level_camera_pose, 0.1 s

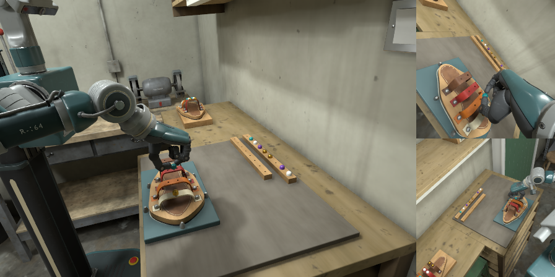R -105 304 513, 2 100 0, 80 -2 60, 3, tips 18 33 107, 18 57 108, 7 45 63, -10 43 56, -22 42 51. Base. Camera 415, -3 41 91, 100 8 0
R474576378502600500580498560003t500500500i500500500m500500500r500500500l500500500 B500500500

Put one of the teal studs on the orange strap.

R470578376501600500580499560000t500505497i501494497m500499501r500499500
